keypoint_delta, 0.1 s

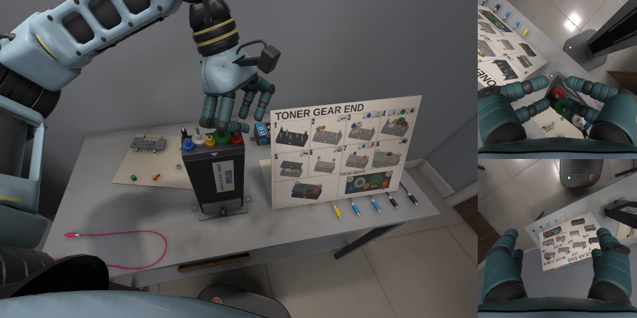R 319 103 162, 0 100 0, -97 0 25, 112, tips 19 -66 131, 19 66 131, -19 66 131, -19 -66 131. L 13 256 264, 30 93 -24, -64 1 -77, 20, tips 19 18 109, 19 -18 109, -19 -18 109, -19 18 109. Base. Camera 599, 0 79 61, 100 0 0

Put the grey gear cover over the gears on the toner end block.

R500500500500500500500500500 L501479500496501496502501503t500500500i500500500m500499500r500500500 B500500500
